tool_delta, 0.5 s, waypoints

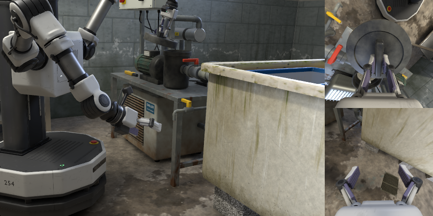R -34 343 1062, 69 50 52, 72 -36 -59, 96. L 5 48 1801, -27 96 3, -89 -26 37, 17. Camera 863, 1 24 97, 100 -4 0

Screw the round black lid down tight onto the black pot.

R500500500500500500500 L354478493526501450483
